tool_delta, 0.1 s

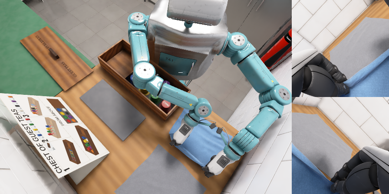R 168 795 144, -14 98 -14, -67 -20 -72, 0, tips 15 41 125, 22 50 125, 5 49 125. L 294 795 28, -14 98 -16, 66 21 72, 0, tips 15 -43 124, 22 -50 126, 4 -48 126. Base. Camera 844, 3 90 43, 100 -3 0

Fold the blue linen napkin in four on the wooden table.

R500500518499500500500t506541477i496472484m500488493 L499501517500500500501t506462478i496526485m501514491 B500500500
